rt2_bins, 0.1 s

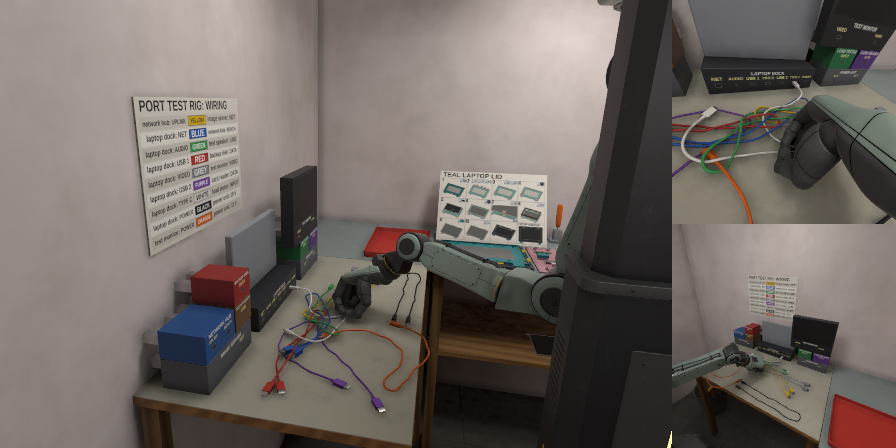R 268 533 5, -33 25 -91, 61 79 0, 0, tips 22 47 129, 25 64 131, 8 52 90, -13 48 80. Base. Camera -743 310 545, 94 23 -27, 24 -97 1

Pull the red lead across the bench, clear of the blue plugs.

0 133 127 130 128 128 128 255 128 128 128 128 127 128 128 128 128 128 128 128 128 128 128
